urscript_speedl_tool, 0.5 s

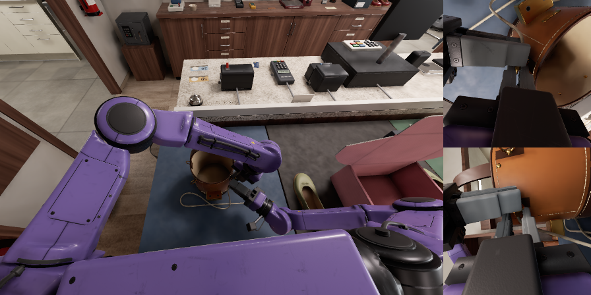R 43 570 214, -80 -7 60, -6 100 4, 19. L 57 566 245, -32 94 11, -76 -33 56, 9. Base. Head -6 56. Camera 1530, 0 83 56, 100 0 0

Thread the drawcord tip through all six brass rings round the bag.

speedl(in_tool([-0.004, -0.001, -0.009, -0.01, 0.00, 0.01]), a=5) # right
rq_move(216) # right
speedl(in_tool([-0.063, 0.001, -0.008, 0.19, 0.00, 0.02]), a=5) # left
rq_move(255) # left
set_base([0.000, 0.000, 0.000])
set_head([0.00, 0.00])
